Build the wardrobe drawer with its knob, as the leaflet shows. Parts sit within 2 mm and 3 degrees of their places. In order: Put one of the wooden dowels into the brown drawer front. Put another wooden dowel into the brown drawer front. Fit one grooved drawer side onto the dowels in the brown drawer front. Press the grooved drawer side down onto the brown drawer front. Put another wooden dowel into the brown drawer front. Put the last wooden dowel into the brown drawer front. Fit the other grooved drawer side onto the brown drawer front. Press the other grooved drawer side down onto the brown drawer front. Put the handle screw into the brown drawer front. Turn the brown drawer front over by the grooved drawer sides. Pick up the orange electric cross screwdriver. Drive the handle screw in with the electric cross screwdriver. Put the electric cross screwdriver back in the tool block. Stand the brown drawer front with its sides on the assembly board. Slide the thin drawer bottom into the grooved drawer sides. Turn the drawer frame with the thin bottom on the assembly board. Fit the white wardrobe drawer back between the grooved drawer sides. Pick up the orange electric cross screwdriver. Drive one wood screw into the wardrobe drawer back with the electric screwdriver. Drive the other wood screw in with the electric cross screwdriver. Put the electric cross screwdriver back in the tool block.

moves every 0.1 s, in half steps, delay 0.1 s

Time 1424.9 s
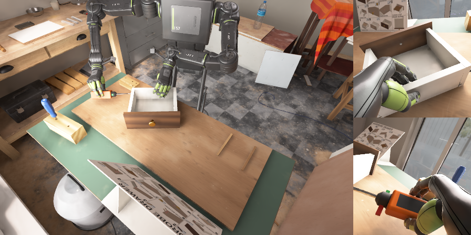C548 R405674455527580447491447416035t508520624i522569625m504571625r490543556l478542551e387602559 L476671459459591493497506600008t516463623i524440625m503440625r488417622l470415610e565622455

hold
Rt516548478
hold
hold
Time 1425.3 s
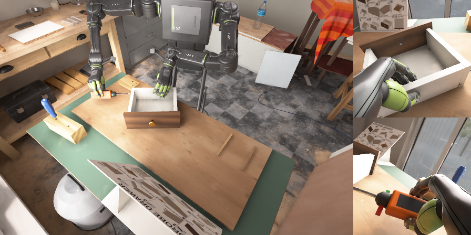C548 R405674455527580447491447416035t508520624i522569625m504571625r490543556l478542551e387602559 L476671459459591493497506600008t516463623i524440625m503440625r488417622l470415610e565622455

R518500498
R520500498
hold
R522500498t511547479
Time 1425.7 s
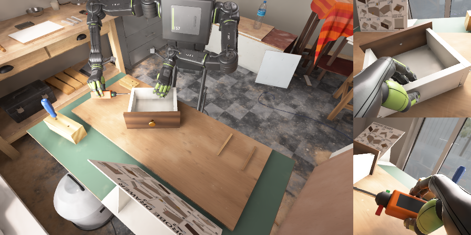C548 R405674455527580447491447416035t508520624i523569625m504571625r490543556l478542551e387602559 L476671459459591493497506600008t516463623i524440625m503440625r488417622l470415610e565622455

L484512502
R522500498
hold
R524502500
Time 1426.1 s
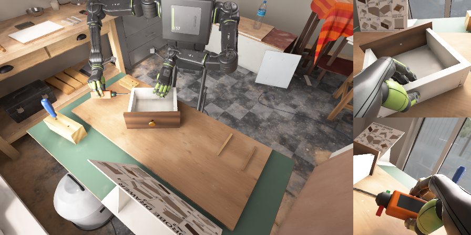C548 R405674455527580446490447416035t507520624i522569625m504571625r490543556l478542551e388603559 L476671459459591493497506600008t515463623i524440625m503440625r488417622l470415610e565622455

hold
hold
hold
R524500498
